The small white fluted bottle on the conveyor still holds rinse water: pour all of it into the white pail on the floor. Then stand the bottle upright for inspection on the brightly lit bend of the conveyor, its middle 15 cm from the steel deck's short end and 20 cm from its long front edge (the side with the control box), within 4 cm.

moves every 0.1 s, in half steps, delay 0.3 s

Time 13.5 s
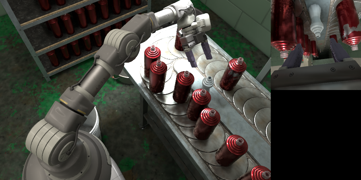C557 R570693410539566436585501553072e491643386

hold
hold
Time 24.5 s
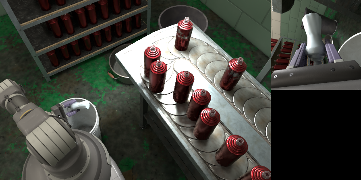C557 R415785413576516563525582448048e375692370

R492480506477496448500
R490480505477496448500
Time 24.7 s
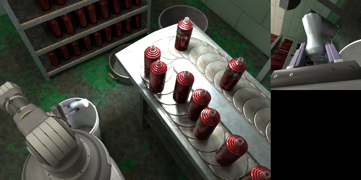C557 R414783413578508563539572443048e375695369

R490480505476498450500
R490482505479498455500
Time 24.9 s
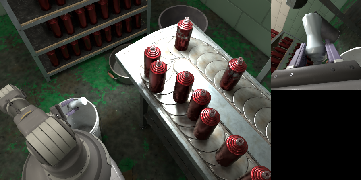C557 R414782413578503563547565440048e375697367

R492484504483498463500
R495488503488498473500
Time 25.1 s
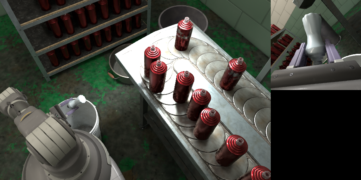C557 R413781414577496564555555437048e376700366

R497492501492498480500
hold
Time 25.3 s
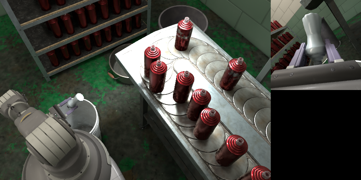C557 R412779414575490565562542434048e376702365

hold
R500498500499500497500
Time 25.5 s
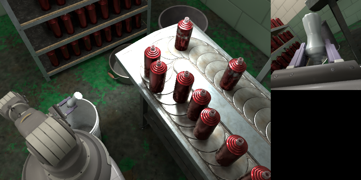C557 R412779414575487565565537433048e376703364

hold
hold
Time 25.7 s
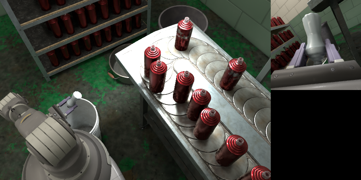C557 R412778414574486566566535433048e376703364

hold
hold
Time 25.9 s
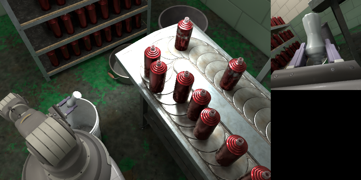C557 R412778414574486566566534433048e376703364

hold
hold
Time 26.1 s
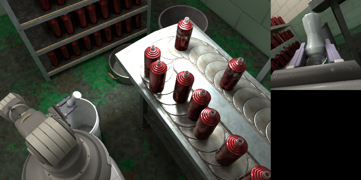C557 R412778414574486566566534433048e376703364

hold
hold
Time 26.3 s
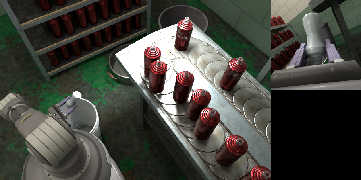C557 R412778414574486566566534433048e376703364

hold
hold
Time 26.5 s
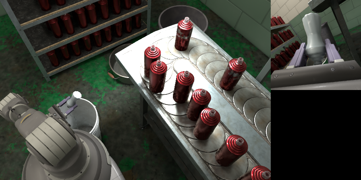C557 R412778414574486566566534433048e376703364

hold
hold
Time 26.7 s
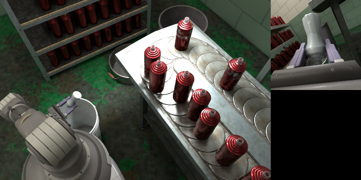C557 R412778414574486566566534433048e376703364

hold
hold
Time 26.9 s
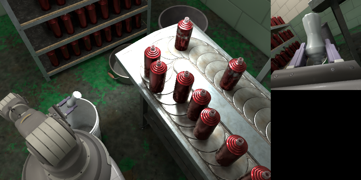C557 R412778414574486566566534433048e376703364

hold
hold
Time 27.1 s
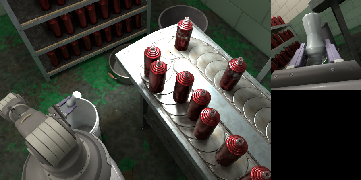C557 R412778414574486566566534433048e376703364

hold
hold
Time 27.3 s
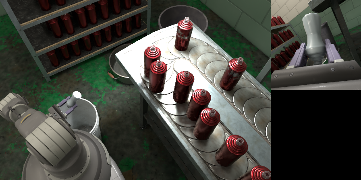C557 R412778414574486566566534433048e376703364

hold
hold
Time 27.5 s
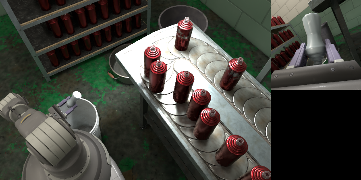C557 R412778414574486566566534433048e376703364

hold
hold
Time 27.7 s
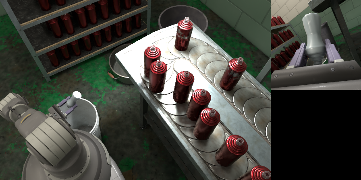C557 R412778414574486566566534433048e376703364

hold
hold
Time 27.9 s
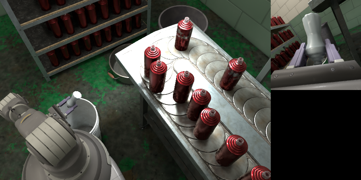C557 R412778414574486566566534433048e376703364

hold
hold
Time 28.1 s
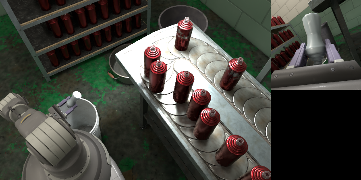C557 R412778414574486566566534433048e376703364

hold
hold
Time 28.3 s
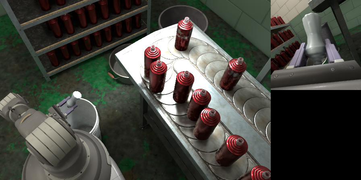C557 R412778414574486566566534433048e376703364

hold
hold
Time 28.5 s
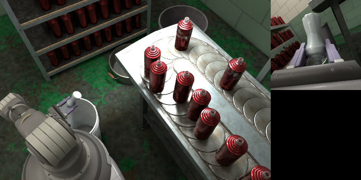C557 R412778414574486566566534433048e376703364

hold
hold
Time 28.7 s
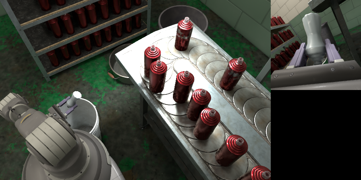C557 R412778414574486566566534433048e376703364

hold
hold
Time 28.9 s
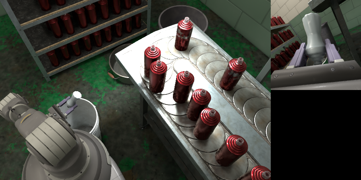C557 R412778414574486566566534433048e376703364

hold
hold
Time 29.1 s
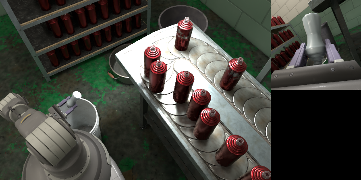C557 R412778414574486566566534433048e376703364

hold
hold
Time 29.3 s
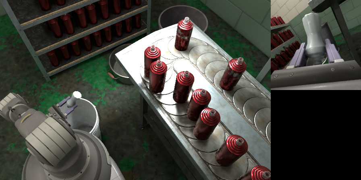C557 R412778414574486566566534433048e376703364

hold
hold
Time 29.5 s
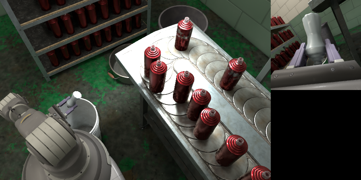C557 R412778414574486566566534433048e376703364

hold
hold
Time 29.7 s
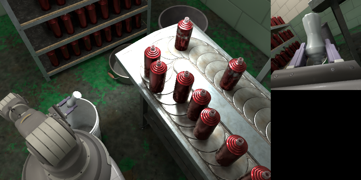C557 R412778414574486566566534433048e376703364

hold
hold
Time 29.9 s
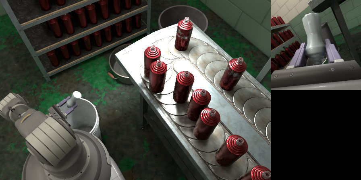C557 R412778414574486566566534433048e376703364

hold
hold
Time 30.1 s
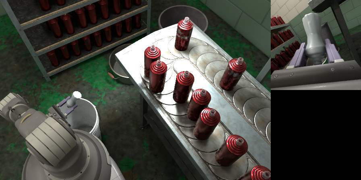C557 R412778414574486566566534433048e376703364

hold
hold
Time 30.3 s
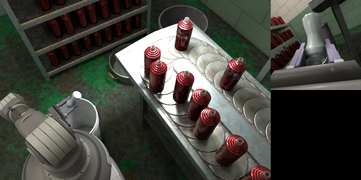C557 R412778414574486566566534433048e376703364

hold
hold
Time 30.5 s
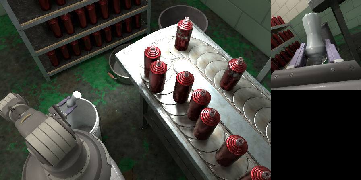C557 R412778414574486566566534433048e376703364

hold
hold
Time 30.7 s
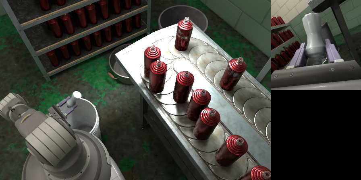C557 R412778414574486566566534433048e376703364

hold
hold
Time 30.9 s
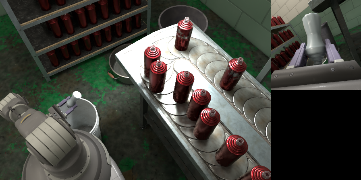C557 R412778414574486566566534433048e376703364

hold
hold
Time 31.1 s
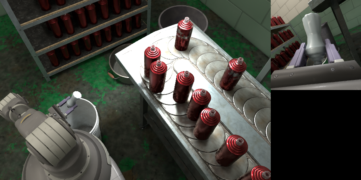C557 R412778414574486566566534433048e376703364

hold
hold
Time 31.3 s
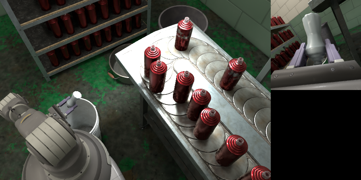C557 R412778414574486566566534433048e376703364

hold
hold
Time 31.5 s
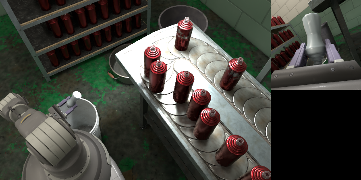C557 R412778414574486566566534433048e376703364

R500496500502500501500
R501494498504502506500
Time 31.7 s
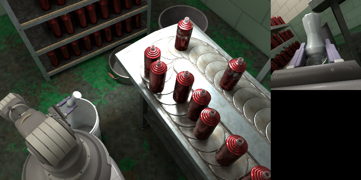C557 R412778414574486566566534433048e376703364

R501488496509504511500
R504482495515506518500
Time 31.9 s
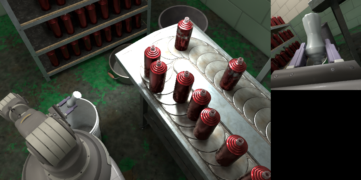C557 R412778414574486566566534433048e376703364

R504474493521510526500
R507466492525512532500
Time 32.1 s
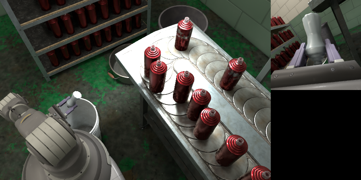C557 R412778414574486566566535433048e376702364

R508462490530514537500e493436534
R508460488533514540500
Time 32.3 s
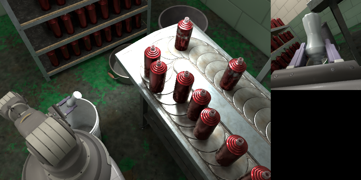C557 R412777414576487564563541434048e375700365

R508460488534514543500
R508458490534514543500
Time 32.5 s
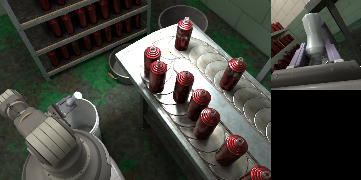C557 R413774413579490561557550435048e374696367

R508458490532514542500
R508458490532514542500
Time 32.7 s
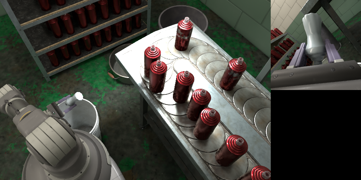C557 R413772413582494557549561437048e374690370

R506460489532514542500
R506460489535516541500
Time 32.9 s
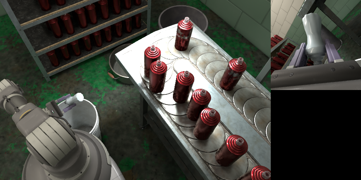C557 R414769412584499554539571442048e373684372

R506460489535516541500
R506460489534516543500
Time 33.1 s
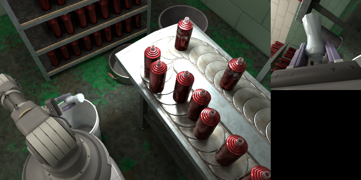C557 R414766411586504551529579447048e373678374

R506460489534514543500
R506460489532514542500
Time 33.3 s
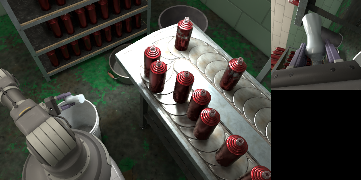C557 R415763410587509549517586453048e373672375

R507456492533516540500
R510450495534518538500
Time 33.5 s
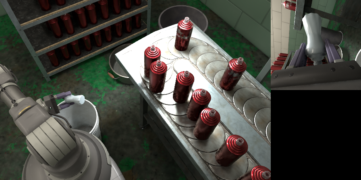C557 R415760410587515546506592460048e373666376

R518440502537520535500
R527430509537522533500
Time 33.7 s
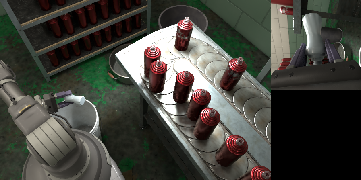C557 R415757409587522544491595470048e374659377

R537416514539524530500
R544406521539526528500
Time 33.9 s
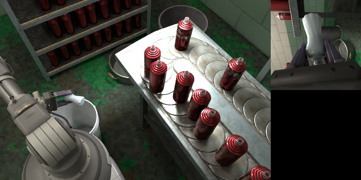C557 R416754408586526543483596477048e375653377

R551396523541530524500
R555392526541532522500
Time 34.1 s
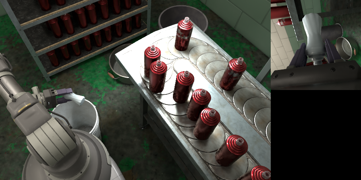C557 R418749409586530541473595487048e377645378

R556390527541532522500
R556392527541532522500
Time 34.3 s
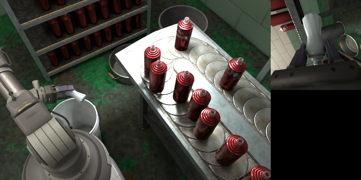C557 R421742411586533538465594498048e380637378

R558392529541530522500
R560394530541532522500
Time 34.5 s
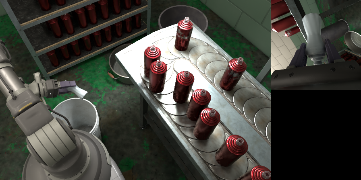C557 R426732413588535534459590514048e384629378

R563402533541532522500
R570410536539532521500
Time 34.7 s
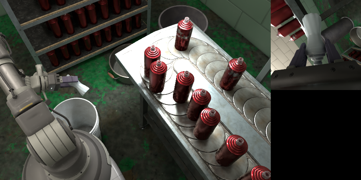C557 R429726415588536531456586524048e388621377

R577426542539530521500
R586438547539530521500
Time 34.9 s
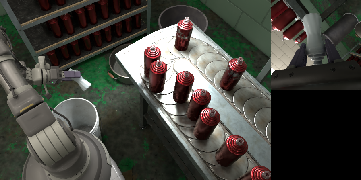C557 R433718417588539528453580536048e393613376

R594452552541530524500
R600460556541530524500
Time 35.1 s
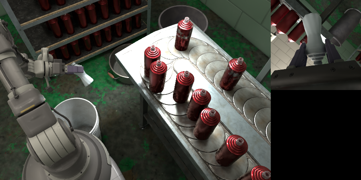C557 R440710421588542524452571551048e398608375

R603466559541530524500
R605470560541530522500
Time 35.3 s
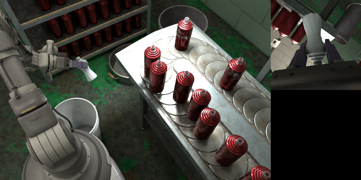C557 R445707424587544522452565559048e403604375

R605472560541530522500
R607472560541530522500
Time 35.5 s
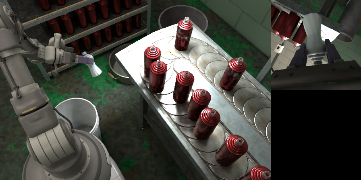C557 R454704429585549520454553571048e408602376

R607470560541530524500
R606470562541530524500
